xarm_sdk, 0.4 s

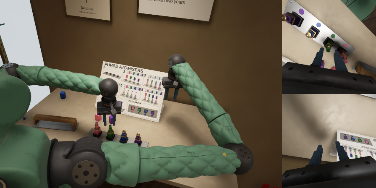R 529 -665 1032, 0 0 -100, 0 100 0, 40. L 425 -324 961, 0 0 -100, 1 100 0, 32. Base. Camera -342 -317 1638, 82 -17 -54, -16 -99 6
right.set_servo_cartesian([528.5, -664.8, 1032.3, 179.9, 0.1, 180.0])
right.set_gripper_position(311)
left.set_servo_cartesian([425.1, -323.7, 960.9, 180.0, 0.1, 179.3])
left.set_gripper_position(246)
base.move(0.0, 0.0, 0.0)

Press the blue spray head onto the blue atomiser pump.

right.set_servo_cartesian([528.7, -664.2, 1032.6, 179.9, 0.1, 180.0])
left.set_servo_cartesian([455.9, -251.0, 989.2, 179.9, 0.0, 179.3])
